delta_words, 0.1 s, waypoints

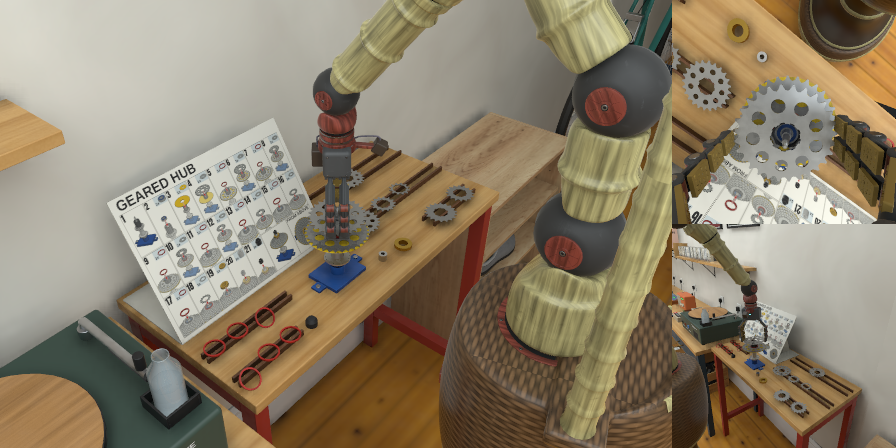R -1 761 1044, 0 100 7, 0 7 -100, 114. Base. Camera 919, 0 60 80, 100 1 0

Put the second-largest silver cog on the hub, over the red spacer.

R down 6 near 2 close 12 B500500500
